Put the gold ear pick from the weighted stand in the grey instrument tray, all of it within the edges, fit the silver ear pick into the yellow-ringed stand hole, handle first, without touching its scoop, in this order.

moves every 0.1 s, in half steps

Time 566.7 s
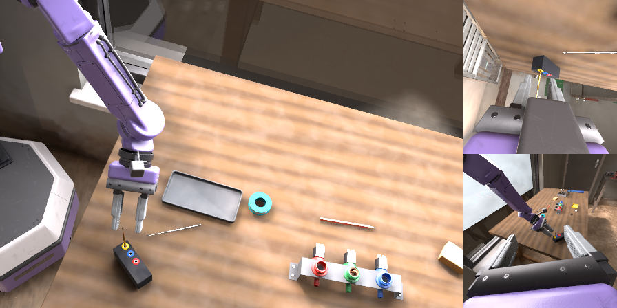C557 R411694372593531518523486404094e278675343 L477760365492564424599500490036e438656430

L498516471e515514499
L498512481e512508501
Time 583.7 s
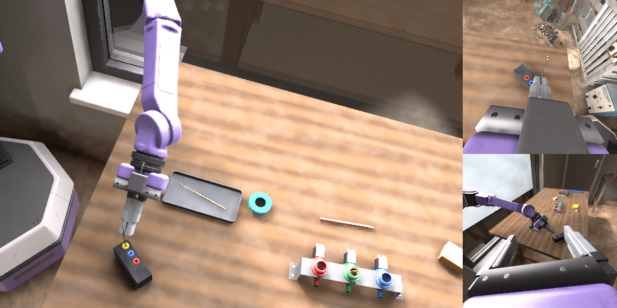C557 R411694372593531518523486404094e278675343 L477756362477552418404500527002e480703487

L500514500
L500514500
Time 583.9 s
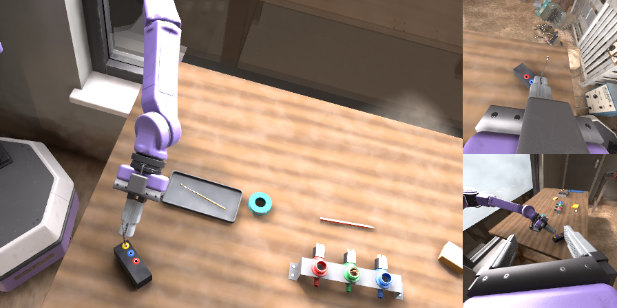C557 R411694372593531518523486404094e278675343 L477757362477552418404500527002e480704486

L500514500
L500516500
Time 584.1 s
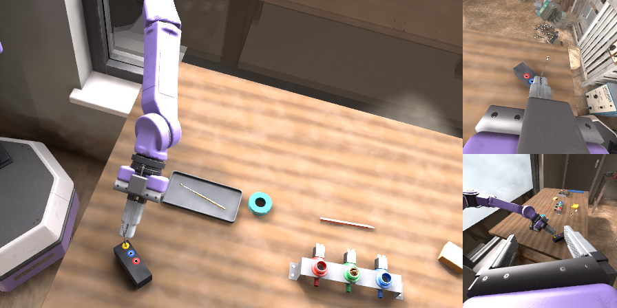C557 R411694372593531518523486404094e278675343 L477758362477552418404500527002e480705486

L500516500
L500516500
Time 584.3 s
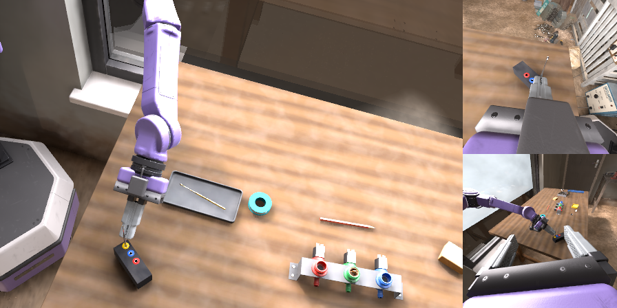C557 R411694372593531518523486404094e278675343 L477759362477552418404500527002e480705486

L500514500
L500514500
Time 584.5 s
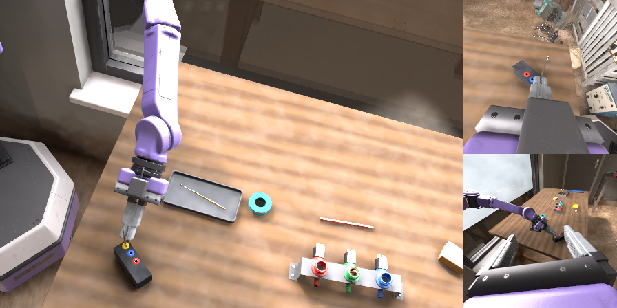C557 R411694372593531518523486404094e278675343 L477761362477552418404500527002e480706486

L500512500
hold
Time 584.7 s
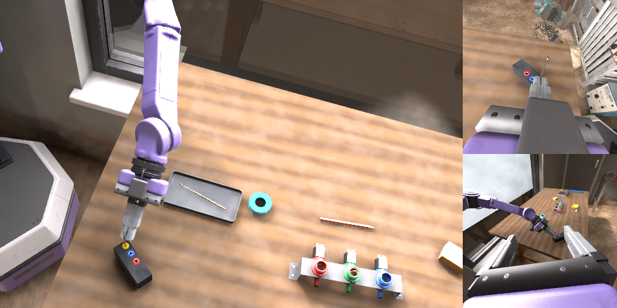C557 R411694372593531518523486404094e278675343 L477762362477552418404500527002e480706486

hold
hold
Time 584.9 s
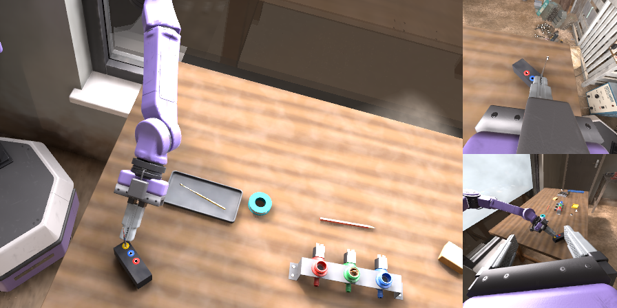C557 R411694372593531518523486404094e278675343 L477762362477552418404500527002e480707486

L500502500502500500524
hold
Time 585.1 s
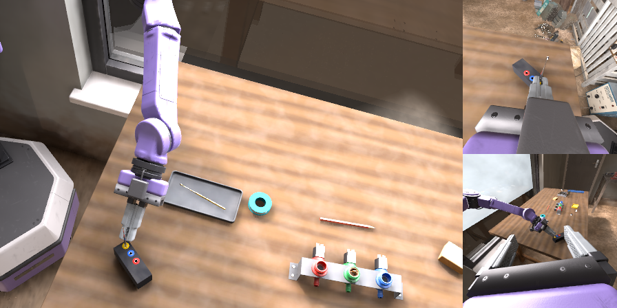C557 R411694372593531518523486404094e278675343 L477762362477552418404500527020e480707486

hold
hold
hold
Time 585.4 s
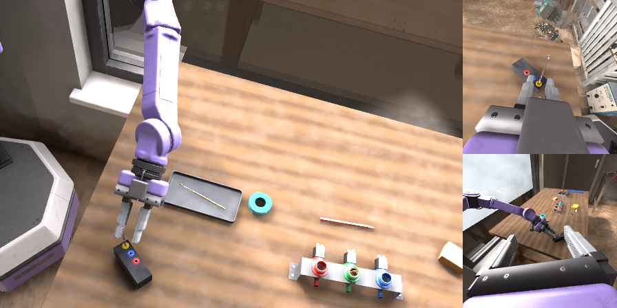C557 R411694372593531518523486404094e278675343 L477762361477553418404500527026e480706485

L499498504
L500498508
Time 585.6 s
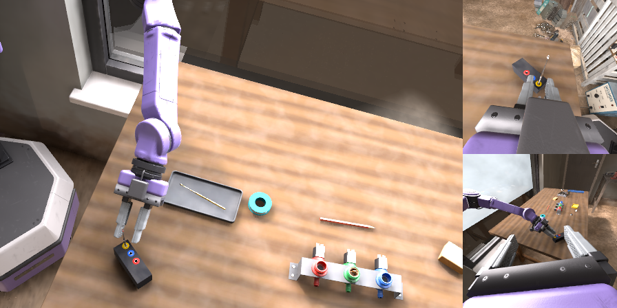C557 R411694372593531518523486404094e278675343 L477762362477553418404500527026e480706485

L504492519
L509486533500500500534
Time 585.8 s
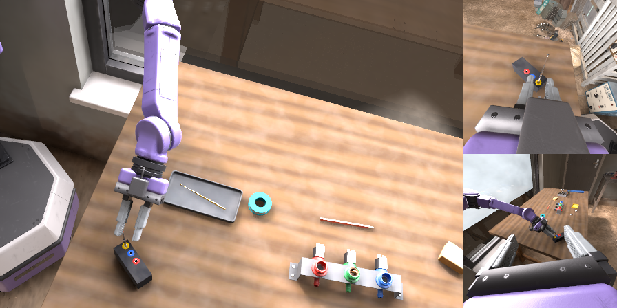C557 R411694372593531518523486404094e278675343 L477762362477553418404500527026e480706486

L514472548
L516458561
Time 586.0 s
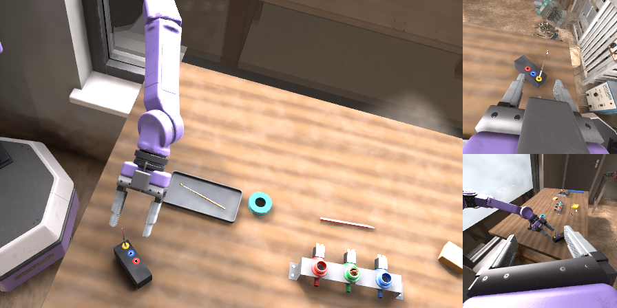C557 R411694372593531518523486404094e278675343 L478760367477553418404500527060e480705490

L518436569
L519420574
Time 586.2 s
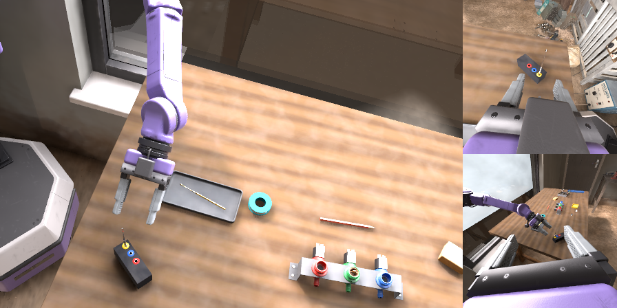C557 R411694372593531518523486404094e278675343 L480755372477553418404500527060e479703495

L518414569500500500500
L516422561
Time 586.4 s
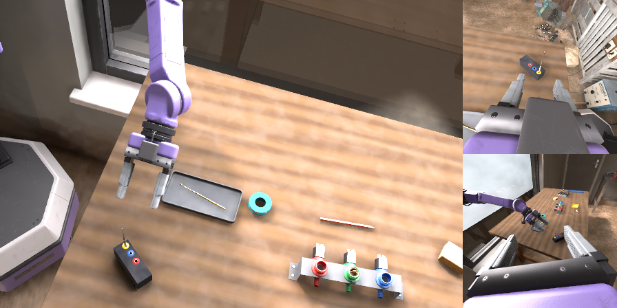C557 R411694372593531518523486404094e278675343 L481750376477553418404500527060e478701501

L509442543
L505464526
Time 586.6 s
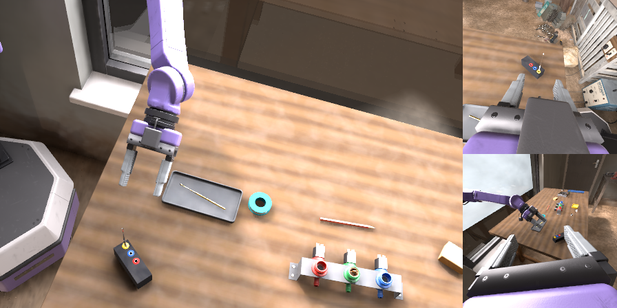C557 R411694372593531518523486404094e278675343 L482744380478553418404500527060e477699506

L501482513
hold
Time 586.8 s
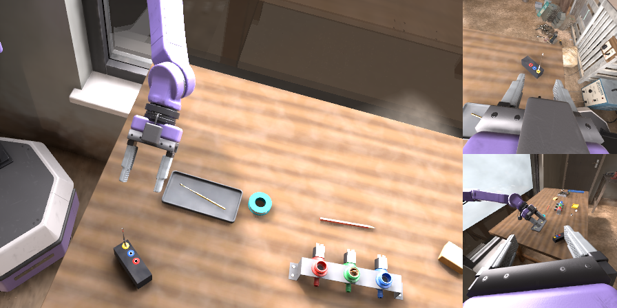C557 R411694372593531518523486404094e278675343 L483743382477553418404500527060e476699507

hold
hold
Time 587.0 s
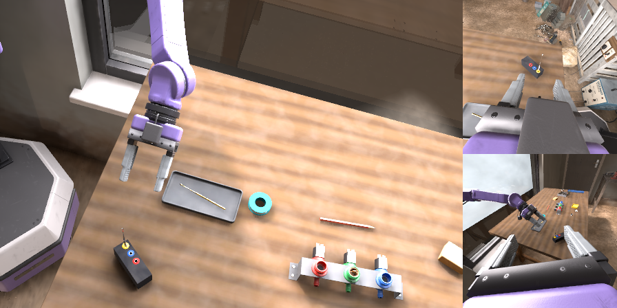C557 R411694372593531518523486404094e278675343 L483742382477553418404500527060e476698507

hold
hold
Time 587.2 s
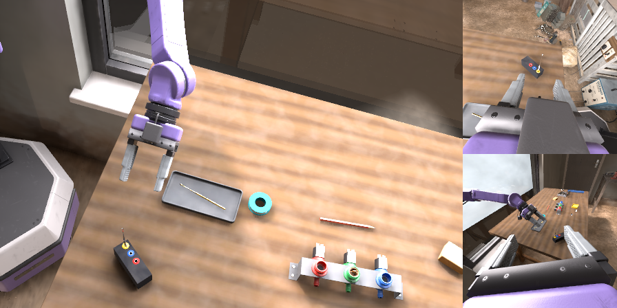C557 R411694372593531518523486404094e278675343 L483742382477553418404500527060e476698507

hold
hold
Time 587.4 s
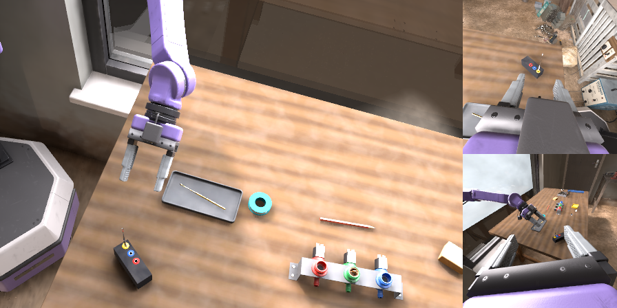C557 R411694372593531518523486404094e278675343 L483742382477553418404500527060e476698507

hold
hold
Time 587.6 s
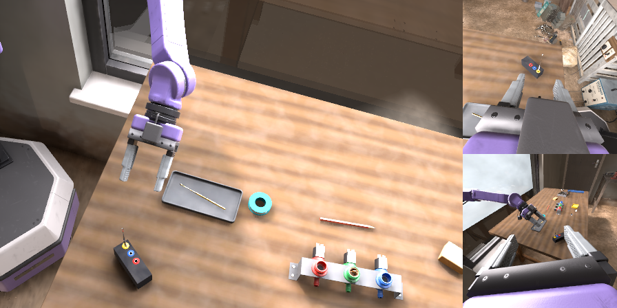C557 R411694372593531518523486404094e278675343 L483742382477553418404500527060e476698507

done
